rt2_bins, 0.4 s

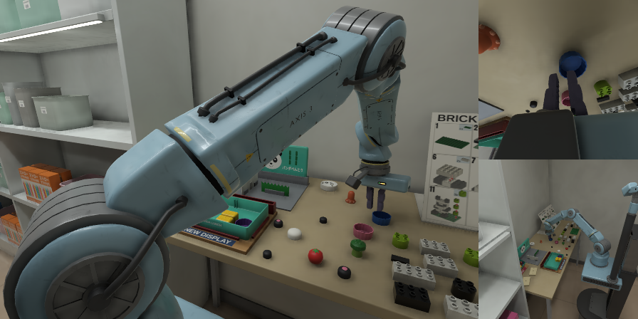R 646 -233 43, -2 -7 -100, -26 -96 7, 13. Base. Camera -58 -221 367, 84 46 -30, 47 -88 -3

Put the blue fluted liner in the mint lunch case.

0 128 129 128 128 128 128 209 128 128 128
